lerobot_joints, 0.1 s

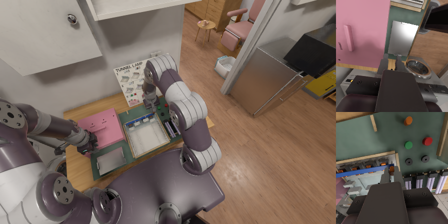R joints -4 42 22 88 0 28 5, 480 -159 100, -1 0 -100, -1 -100 0, 14. L joints 5 12 27 120 -1 20 -94, 350 214 179, 0 1 -100, -100 1 0, 23. Torso joints 836. Base. Camera 5 -31 829, 48 -25 -84, -45 -89 0
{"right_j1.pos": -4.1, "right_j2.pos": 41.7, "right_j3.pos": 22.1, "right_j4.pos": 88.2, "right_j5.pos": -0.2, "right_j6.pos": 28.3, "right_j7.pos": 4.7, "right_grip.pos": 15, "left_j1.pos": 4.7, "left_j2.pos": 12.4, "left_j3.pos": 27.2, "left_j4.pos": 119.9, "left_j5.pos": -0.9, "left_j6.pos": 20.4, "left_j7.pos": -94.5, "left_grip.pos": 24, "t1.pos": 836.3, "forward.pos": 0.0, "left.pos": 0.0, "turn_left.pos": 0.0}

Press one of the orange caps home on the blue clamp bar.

{"right_j1.pos": -4.1, "right_j2.pos": 41.8, "right_j3.pos": 22.2, "right_j4.pos": 88.2, "right_j5.pos": -0.2, "right_j6.pos": 28.1, "right_j7.pos": 4.6, "right_grip.pos": 0, "left_j1.pos": 4.7, "left_j2.pos": 12.4, "left_j3.pos": 27.2, "left_j4.pos": 119.9, "left_j5.pos": -0.9, "left_j6.pos": 20.4, "left_j7.pos": -94.5, "left_grip.pos": 24, "t1.pos": 836.3, "forward.pos": -0.1, "left.pos": 0.1, "turn_left.pos": 0.0}
